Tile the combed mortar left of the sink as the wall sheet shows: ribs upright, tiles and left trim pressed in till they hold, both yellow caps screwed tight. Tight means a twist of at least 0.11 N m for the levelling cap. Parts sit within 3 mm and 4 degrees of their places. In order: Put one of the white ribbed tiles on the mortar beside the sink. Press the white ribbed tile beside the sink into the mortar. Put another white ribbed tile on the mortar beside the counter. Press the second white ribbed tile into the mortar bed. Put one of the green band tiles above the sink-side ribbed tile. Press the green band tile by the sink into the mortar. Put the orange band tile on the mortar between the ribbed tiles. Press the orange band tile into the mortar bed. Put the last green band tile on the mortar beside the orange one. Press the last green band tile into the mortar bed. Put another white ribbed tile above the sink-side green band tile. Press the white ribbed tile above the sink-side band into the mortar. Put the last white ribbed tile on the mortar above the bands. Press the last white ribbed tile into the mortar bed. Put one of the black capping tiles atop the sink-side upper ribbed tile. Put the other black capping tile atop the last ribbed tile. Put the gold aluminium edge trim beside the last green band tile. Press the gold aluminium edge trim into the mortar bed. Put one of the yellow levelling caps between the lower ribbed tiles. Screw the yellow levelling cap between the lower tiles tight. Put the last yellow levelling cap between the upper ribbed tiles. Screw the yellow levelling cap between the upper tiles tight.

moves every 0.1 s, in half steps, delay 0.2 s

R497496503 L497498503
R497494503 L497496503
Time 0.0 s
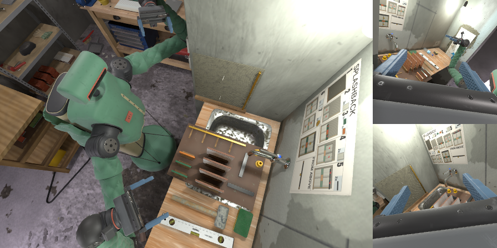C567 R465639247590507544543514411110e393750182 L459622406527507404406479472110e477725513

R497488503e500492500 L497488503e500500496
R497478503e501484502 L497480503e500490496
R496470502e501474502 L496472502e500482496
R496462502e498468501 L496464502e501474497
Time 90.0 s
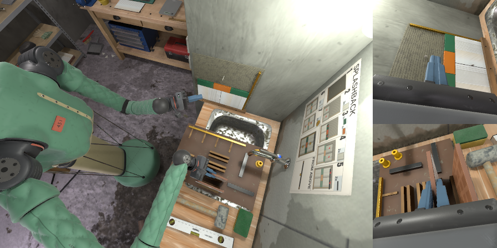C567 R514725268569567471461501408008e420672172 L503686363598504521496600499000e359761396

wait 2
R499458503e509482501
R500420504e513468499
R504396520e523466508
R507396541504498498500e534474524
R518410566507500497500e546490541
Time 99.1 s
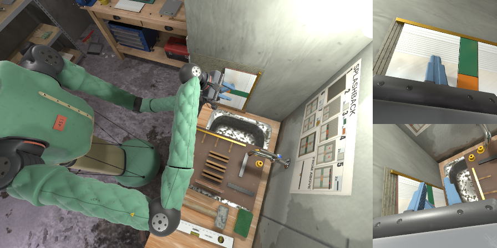C567 R534661346578562494464536414040e462647231 L542685376594497533502600501000e387748391

R449540411489500505500 L385498501499506503500e430532524
R453542416489500505500 L389502506499506503500e429528528
R453542416488500507500 L388502509499506503500e426526530
R453538416488502507500 L391500510499506503500e427522527
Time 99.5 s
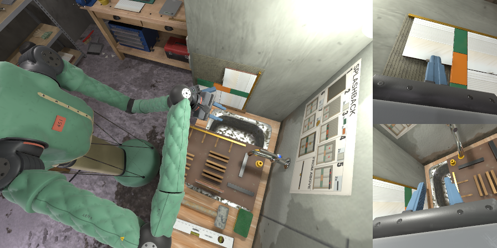C567 R523669325577563489464529411040e455650213 L517685373596499529501600500000e371756395

R452538414489502505500 L389500506499504503500e426520525
R451540410489500505500 L387500505499504503500e422518527
R450538413489500505500 L391498505499506503500e426514525
R450538415489500505500 L407498505e434510524
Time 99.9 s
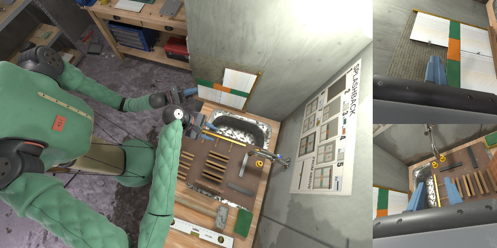C567 R513678306574565484462520409040e445652195 L493685374597502525498600499000e352762401

R452540414490500507500 L426500505499502503500
R454538413490500507500 L461500506501502502500
R453540411489502505500 L486500504
R455542415489500505500e438498442
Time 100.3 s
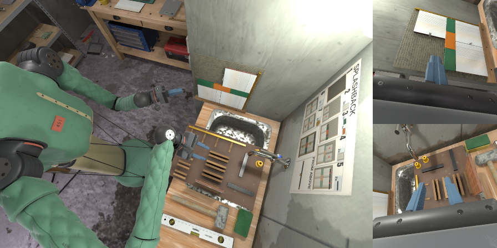C567 R503687286572566479462511408040e433653179 L475685375597504522496600499000e337764406

R459548420489500505500e440496445
R474562429491500504500
R489574439493500503500
R507570460
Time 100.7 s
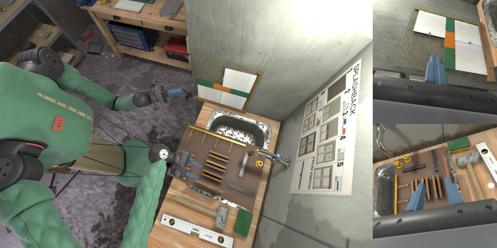C567 R494698267570567473462503408040e419652165 L475685375598504522496600499000e335765407

R514558483
R511532495
hold
hold
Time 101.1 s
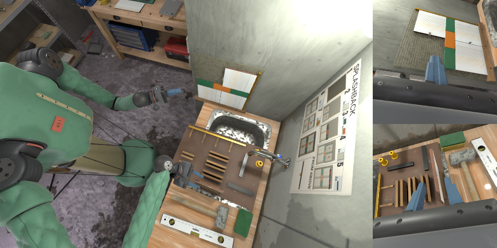C567 R496713259569567472462500408040e412657160 L475685375598504522496600499000e335765407

hold
hold
hold
R498496501
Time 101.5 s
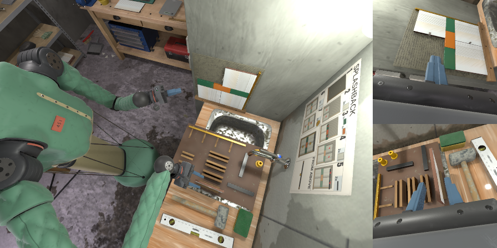C567 R496713259569567472462500408040e412657160 L475685375598504522496600499000e335765407

R499496498
hold
hold
hold
R515516496e507502506
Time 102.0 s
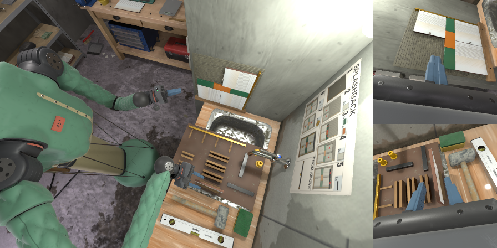C567 R497713259569567472462500408040e411657160 L475685375598504522496600499000e335765407

R534534488500502500500e511508511
R539540485e512512512
R536534487
R528526488
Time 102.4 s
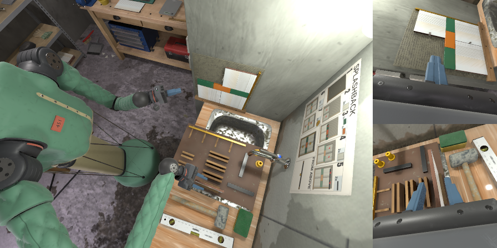C567 R502718257568567471461500408040e412657160 L475685375597504522496600499000e335765407

R522520491
R512510497
hold
R496496502
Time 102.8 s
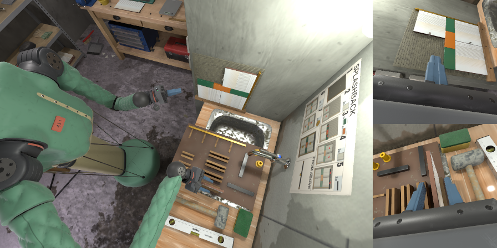C567 R508725254568567471461500408040e413660162 L475685375598504522496600499000e335765407

R496496502498500501460
hold
hold
R498496501
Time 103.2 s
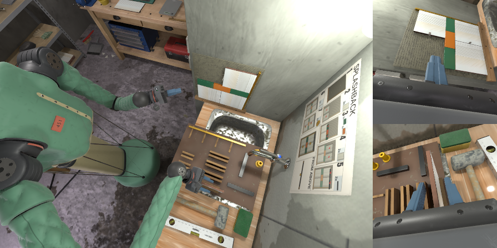C567 R508725254568567471461500408040e413660162 L475685375598504522496600499000e335765407

hold
R498496501
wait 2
R498458501
R498420505
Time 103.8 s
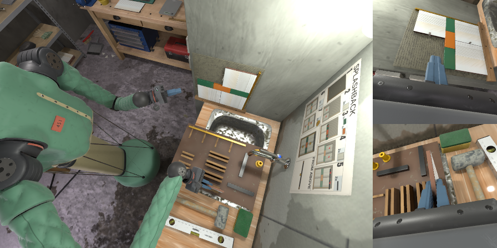C567 R508725254568567471461500408008e413660162 L475685375598504522496600499000e335765407

R497402523501500497500e515470504
R494402546503500497500e529474516
R494416572505500496500e545490535 L497498503
R493436595507500497500e558502549
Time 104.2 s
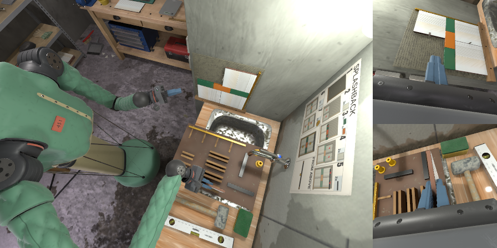C567 R508712256568567471461500408009e414655161 L475685375597504522496600500000e335765407

R493448605507500497500e566502559
R494446603507500495500
R491448602507500495500
R490448600507500497500
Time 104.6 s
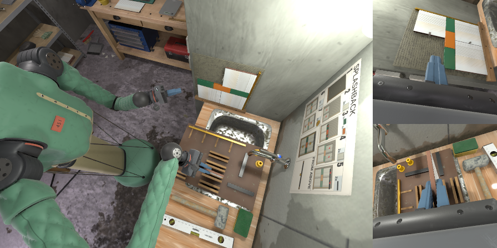C567 R507698274569567474461505408009e425654171 L475686375597504522496600499000e335765407

R489444602509500496500e562496574
R490448600507500495500
R491448602507498495500e557490578
R491448602507498497500e558456580
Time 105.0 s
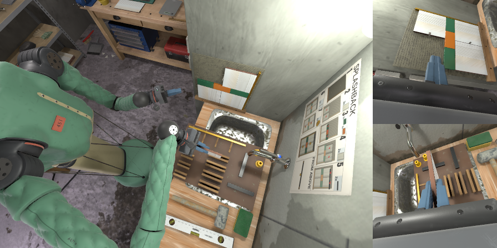C567 R506687296571567478461511409009e438654186 L475685375597504522496600499000e335765406

R491448602507500497500e559422581
R491448602508500494500e552428582
R492454603509500496500e547438589
R494460603507498497500e541454591
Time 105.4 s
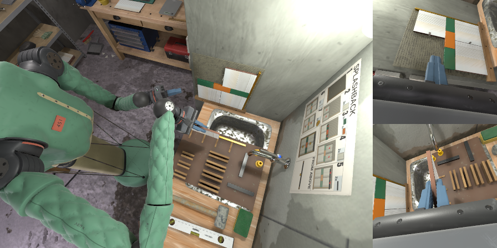C567 R504677318573566482462517409009e451644203 L475685375597504522496600499000e335765406

R499462609508498494500e540454594
R503472608511500495500e532454595
R506474611511500495500e529472599 Le507496501
R509486612511500495500e526504596
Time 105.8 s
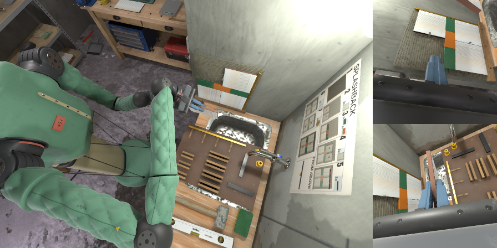C567 R504669340575565486463524410009e460632223 L475686375597504522496600499000e335765406

R511494608513500494500e520516594
R514504603513498494500e516524589
R514506590510498493500e511524578
R512506564508500494500e507520556
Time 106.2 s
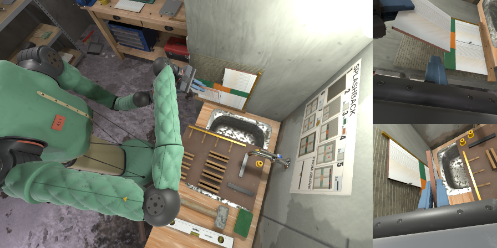C567 R506666365577564491463533413009e465628244 L475685375597504522496600499000e335764406

R505506533
hold
hold
hold
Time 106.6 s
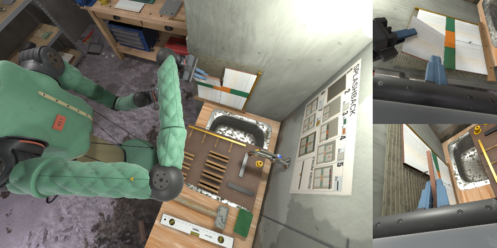C567 R509669380579561495464539415009e467631257 L475686375597504522496600499000e335765406

hold
hold
hold
R498496496
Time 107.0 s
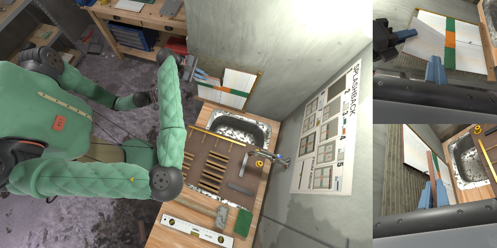C567 R509669380579561495465539415009e467632257 L475685375598504522496600499000e335765406

hold
hold
hold
R500496504502500499500 L530502500499496498500
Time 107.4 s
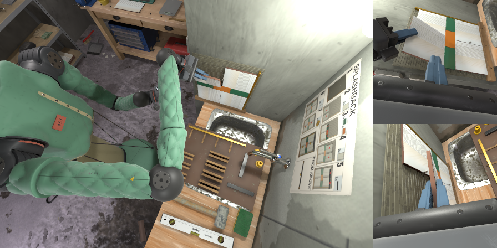C567 R509669380579562495465539415009e467632256 L475686375597504522496600499000e335765406

R504498514504500498500 L567506504500492496500e554494479
R507500517 L589508505502492495500e569490477
R506500515503500497500 L596510507502490495500e571488472
R501500508 L595508507502490495500e574486469
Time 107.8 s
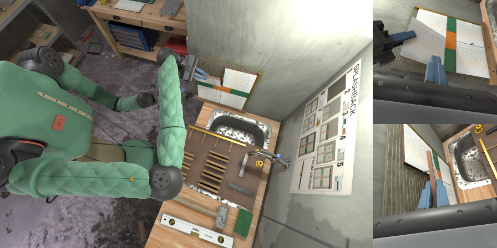C567 R510669381579561496465540415009e467632258 L482686376597502525498600499000e340764403

R496498502 L587502511502490495500e571484474
R496496500 L567494519500494496500e561484491
L548488530501496497500e549484507
L530484535e538486517
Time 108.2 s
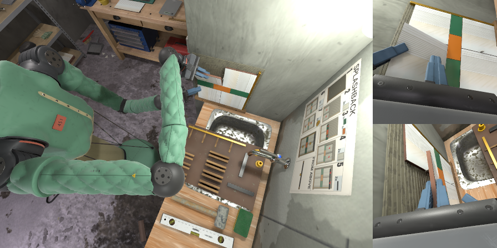C567 R511670383579561496465540415009e467633260 L503689378595498532502600501000e354762397

L518484532e530488520
L505490517e519494514
hold
hold
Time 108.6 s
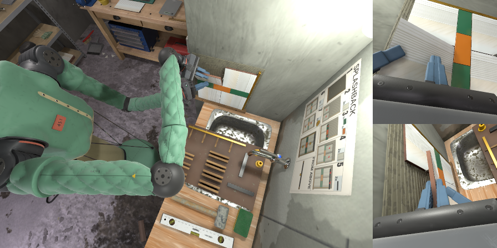C567 R511670383579561496465540415009e467633260 L512687385594497533503600501000e361759400

hold
hold
hold
L497496499
hold
hold
R497496499
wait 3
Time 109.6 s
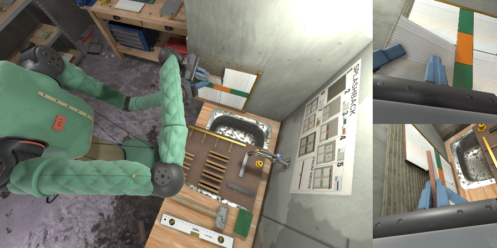C567 R511670383579561496465541416009e467633259 L512686385594497533503600501000e362759401

hold
hold
hold
hold
R497496499500500500515
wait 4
L497496499
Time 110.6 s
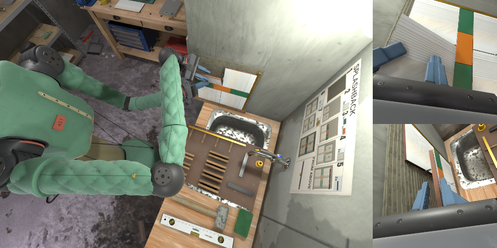C567 R511670383579561496465540416024e467633259 L512686385594497533503600501000e362759401

R494492496
R485466489
R476442480
R467440460
R462452442 L498496501
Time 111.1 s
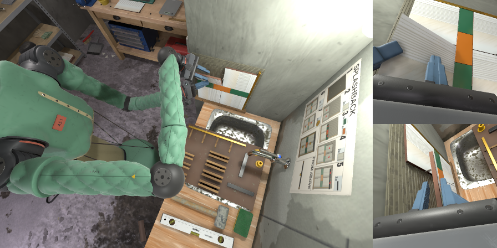C567 R510667382579561496465541416024e467631258 L512686385594497533503600501000e362759401

R470466439 L502492506
R477482451e494496455 L506490513
R487494475e496496476 L508490518
Re499500492 L508492523
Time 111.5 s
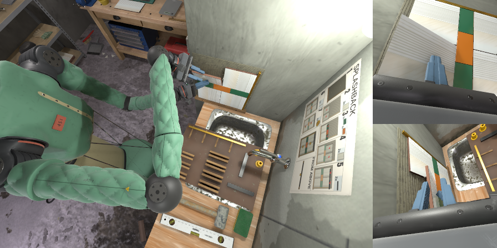C567 R503657371580561497465541416024e466627248 L512686386594497533503600501000e362759401

L508494523
L507494521
L503498518
R497496497 L502496514
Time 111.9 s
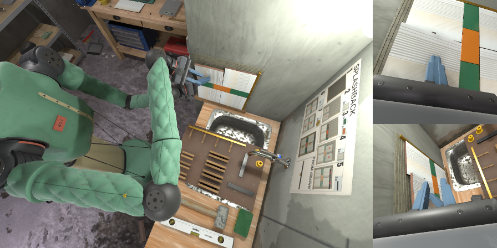C567 R502657368579561496465541416024e466626245 L514684390594497533503600501000e364759404

R497496497 L501496513e507490510
Le507490506
hold
hold
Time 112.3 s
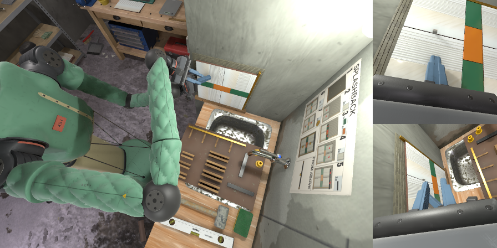C567 R502656367579561496465541416024e465625245 L515684392594497533503600501000e364758406

hold
hold
R495496504
R497496508
